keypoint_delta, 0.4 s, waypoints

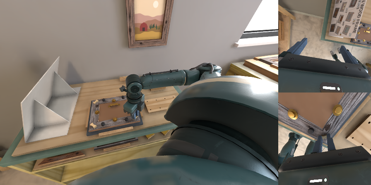R -22 460 331, 0 100 0, 53 0 85, 16. L -580 109 138, -7 94 34, 98 1 19, 110. Base. Head -45 42. Camera 522, 0 67 74, 100 0 0

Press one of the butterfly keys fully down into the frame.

R500488500499501500499501500 L500500501499500500499500500 B500500500 E501500
